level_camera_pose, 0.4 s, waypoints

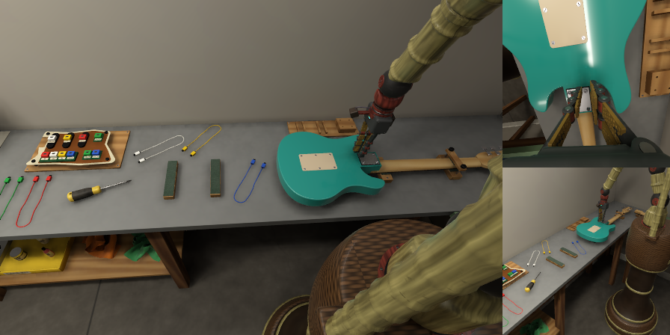R 413 724 663, 0 100 0, 1 0 100, 18. Base. Camera 832, 2 78 62, 100 -3 0
R603681416500600500501500600018 B500500500

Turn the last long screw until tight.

R604681415500600500418500557018 B501500500
